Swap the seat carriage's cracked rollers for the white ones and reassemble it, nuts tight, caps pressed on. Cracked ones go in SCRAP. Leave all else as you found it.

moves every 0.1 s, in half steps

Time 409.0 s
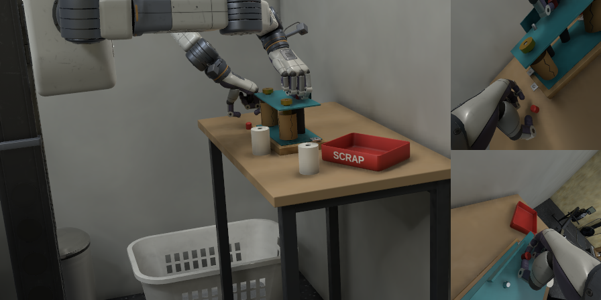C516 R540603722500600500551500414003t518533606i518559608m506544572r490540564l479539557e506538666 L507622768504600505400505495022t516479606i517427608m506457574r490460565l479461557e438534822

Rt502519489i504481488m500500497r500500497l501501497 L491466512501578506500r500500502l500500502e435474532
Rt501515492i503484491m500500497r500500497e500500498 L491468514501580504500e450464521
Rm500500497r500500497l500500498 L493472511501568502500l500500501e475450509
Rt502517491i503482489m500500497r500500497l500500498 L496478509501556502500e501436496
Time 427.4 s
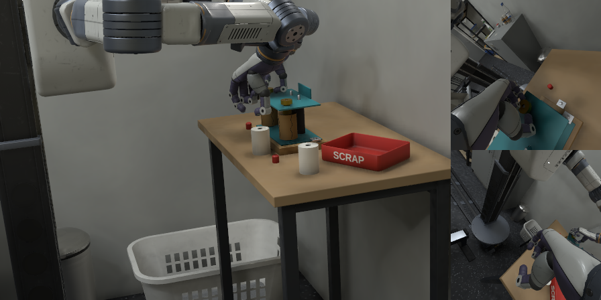C516 R508586623500600500439500579022t516521607i517572607m506544574r490540566l479539559e462528560 L522603746500600500598500480018t517477607i517430608m506457575r490460566l479461560e479535776

L500500500500496500500
L500500500500490500500i501506500
L500500500500480500500t500500499i501502499
L500500500500460500500t500496498i501505497m500500497r500499498l500500498
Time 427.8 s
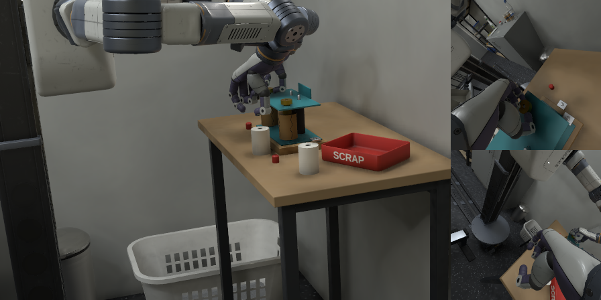C516 R508586623500600500439500579022t516521607i517572607m506544574r490540566l479539559e462528560 L521602745500600500599500486013t517474607i518434609m506457575r490460566l479461560e479535776

L502500500500438500500t501492496i501508495r500500497e491506522
L502500500500412500500t501491497i501508496m500500497r500500497l501500497
L502500500500394500500t501490497i501510496m500500497r500500497
L501498502498384500500t501491497m500500497r500500497l501499497e458508583
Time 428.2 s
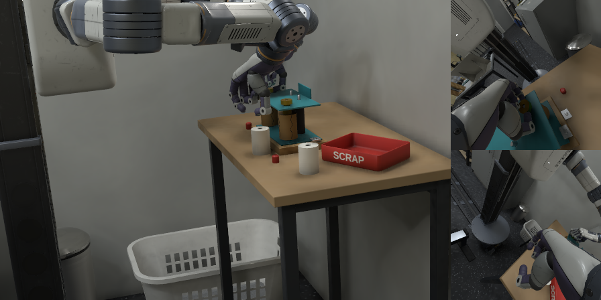C516 R508586623500600500439500579022t516521607i517572607m506544574r490540566l479539559e462528560 L522603745500600501593500537011t517473606i518435607m506457571r490460563l479461557e476537783

L501498502498382500500m500500497r500500497
L501498502500382500500m500500497r500500497l500500498
L501500502500380500500m500500497r500499497l500500498e429494594
L501500502500380498500
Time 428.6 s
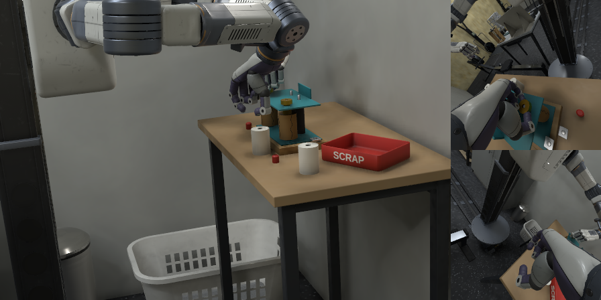C516 R508586623500600500439500579022t516521607i517572607m506544574r490540566l479539559e462529560 L522603746499600501540499591011t517472606i517435608m506457567r490460559l479460554e465538800

L500500502500382498500m500500497r500499498l500499498e424474581
Re498508500 L500500502499388498500
Re498506500 L500500502499396498500e446452547
L500500502499410498500m500499499r499499499l500499499e465436529
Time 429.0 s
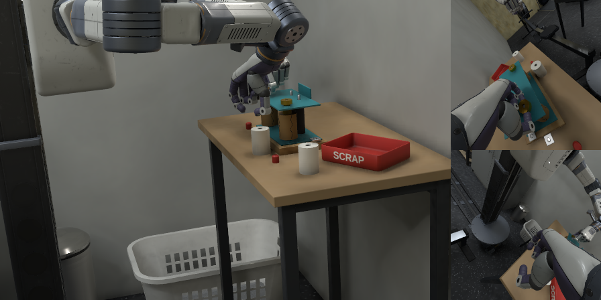C516 R508586623500600500439500579022t516521607i517572607m506544574r490540566l479539559e462529560 L522603746499600501468499595011t517472606i517435608m506457564r490459557l479459552e452532813

Re500498500 L500498502500428500500
L500500500500440500500e497430495
L500500500500444500500m500499499r500498499
L498500501500446500500e506444485
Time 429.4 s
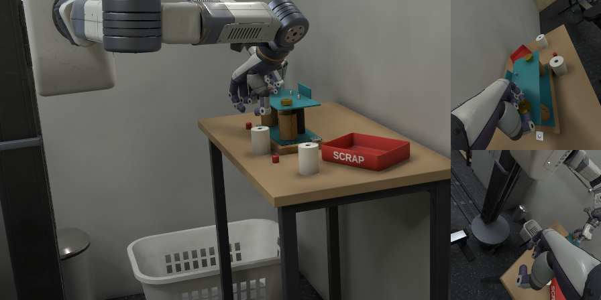C516 R508586623500600500439500579022t516521607i517572607m506544574r490540566l479539559e462528560 L522602746500600501431499572012t517472606i517435608m506455563r490458556l478458551e451519813

L498500500500444502500e499482498
L498500500500444502500e491526512
L498500500500442500500e490552518
L500500502500438500500
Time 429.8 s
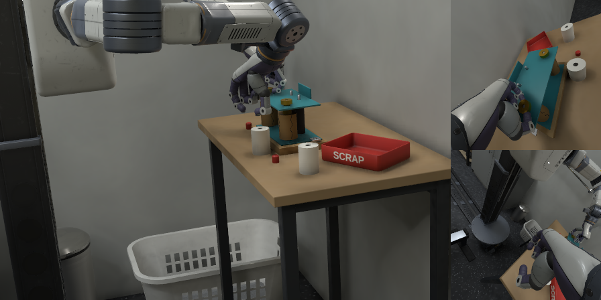C516 R508586623500600500439500579022t516521607i517572607m506544574r490540566l479539559e462528560 L522602746499600500412499548012t516472606i517435608m506455562r490457556l478458551e450520814

L500500502500420500500
L498500500500402500500
L498500500500388498500
L498500500500382498500e564522443
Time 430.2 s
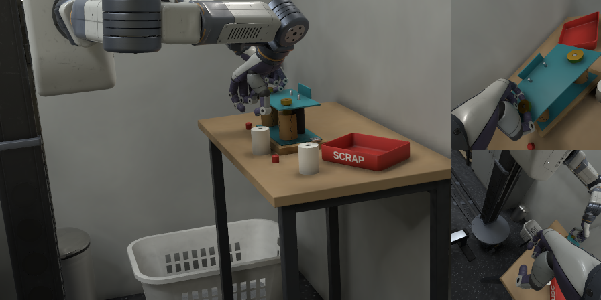C516 R508586623500600500439500579022t516521607i517572607m506544574r490540566l479539559e462528560 L522602747499600499401499487012t517472606i517435608m506455562r490457556l478458551e454528811

L498500500502378500500
L498500500501378502500e574520419
L498500500501378502500
L498500500501378502500e558528419
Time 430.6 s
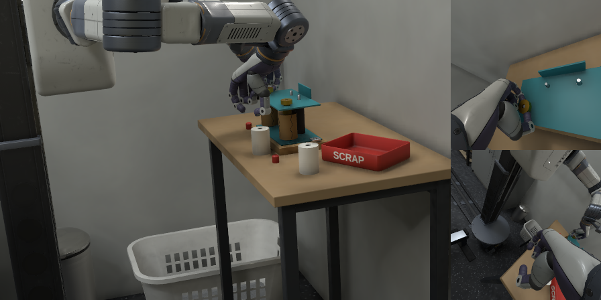C516 R508586623500600500439500579022t516521607i517572607m506544574r490540566l479539559e462528560 L521602747501600499431499427012t517472606i517435608m506455562r490457556l478458551e467532798

L499500498501378502500e554498416
Re498500500 L499500498501378502500e549462411
L500498498501380502500e542464417
L500500498500382502500e529486435
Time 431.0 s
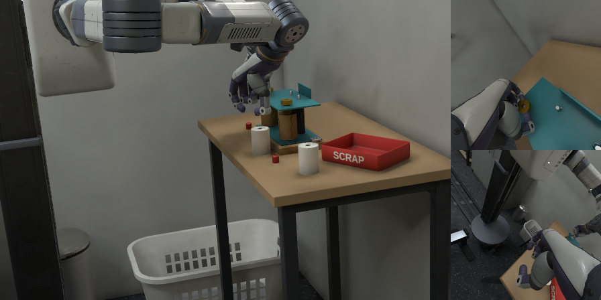C516 R508586623500600500439500579022t516521607i517572607m506544574r490540566l479539559e462528560 L521602746501600500512500401012t517472606i517435608m506455562r490457556l478458551e476529782

L500500498500410502500e515498460
L497502495497444503500e512472464
L497502495497468503500e511416443
L500498500498472501500e509402434
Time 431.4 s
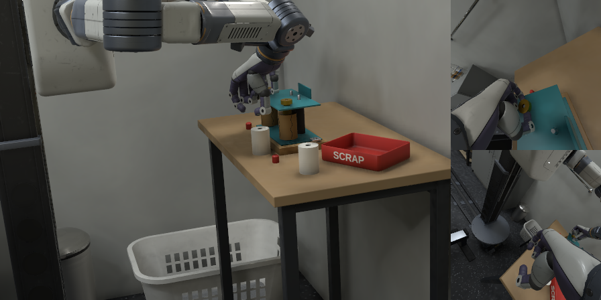C516 R508586623500600500439500579022t516521607i517572607m506544574r490540566l479539559e462528560 L521603746500600500553500415012t517472606i518435607m506455562r490457556l478458551e479523774

L502496500500474500500e504430446
L502498500500482500500
hold
hold
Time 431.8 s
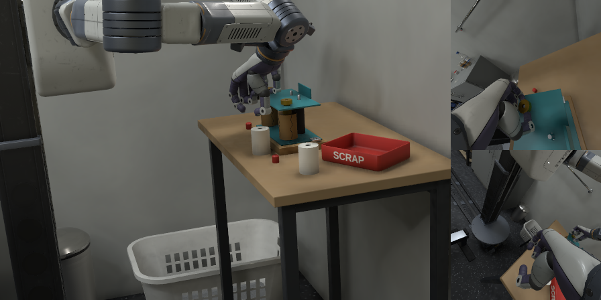C516 R508586623500600500439500579022t516521607i517572607m506544574r490540566l479539559e462528560 L521602746501600500563500423012t517472606i517435608m506455562r490457556l478458551e480514767

hold
L500500500500502500500t502492496i501509496
L500500500500508500500t501496498i501505498
L500500502500524500500t500501500i500501500e497502514
